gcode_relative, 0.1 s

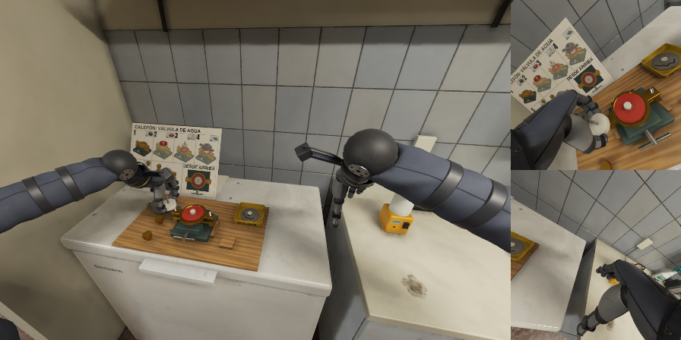R 560 5 222, 0 0 -100, 100 0 0, 96, tips 15 -12 123, 21 106 124, 4 106 125, -13 107 122, -28 104 102. L 481 494 127, 0 0 -100, -97 -23 0, 38, tips 15 -18 125, 24 -71 125, 6 -71 125, -10 -42 57, -22 -41 51. Base. Camera 132 37 554, 78 35 -52, 40 -92 0

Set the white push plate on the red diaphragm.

T2 G91 G1 X7.4 Y-15.0 Z-2.6 A0.0 B0.0 C0.0 S22.8
